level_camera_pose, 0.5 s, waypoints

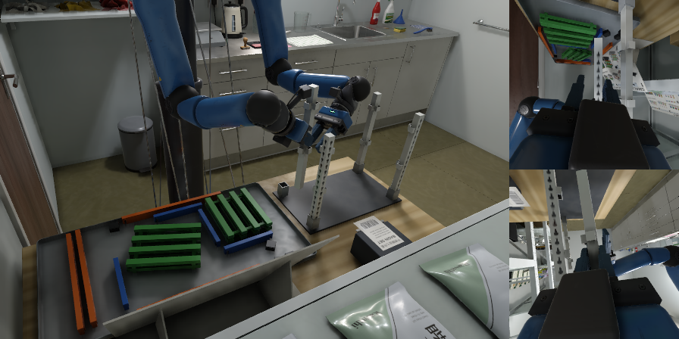R 154 446 822, 53 62 58, -73 0 68, 19. L 196 498 879, -59 56 -58, 62 -16 -77, 36. Base. Camera 730, 3 56 83, 100 -5 0
R538612455553562558427500568019 L549624470441556442562484423036 B500500500

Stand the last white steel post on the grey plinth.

R539611455553562558427500568000 L549623467441550437573500432036 B500500501
